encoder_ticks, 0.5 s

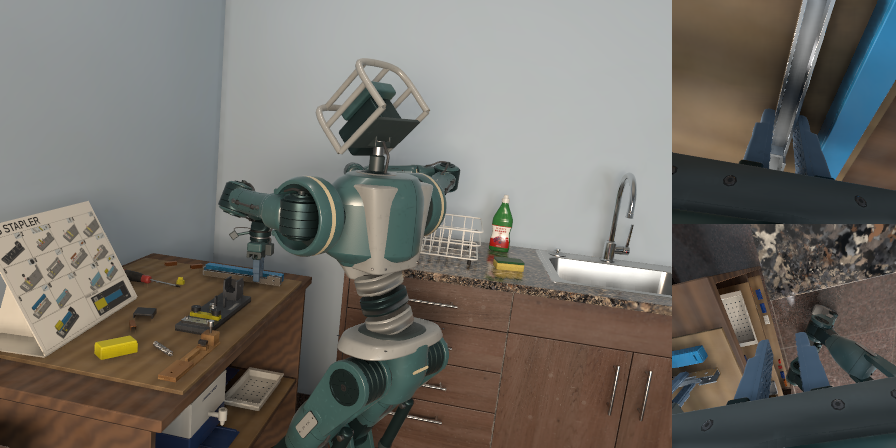R joints 125 72 -119 125 -79 88 -70, 356 -299 182, 0 0 -100, -86 -50 0, 25. L joints 89 -8 -112 51 -76 74 -91, 521 -65 33, -2 0 -100, 53 -85 -2, 20. Torso joints 385. Base. Camera -863 1128 577, 65 -73 -19, -73 -68 9
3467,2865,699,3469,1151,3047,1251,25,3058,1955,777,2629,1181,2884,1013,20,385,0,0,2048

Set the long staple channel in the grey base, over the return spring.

3467,2865,699,3470,1151,3047,1251,25,3189,2156,772,2970,1191,2870,1423,0,385,0,0,2048
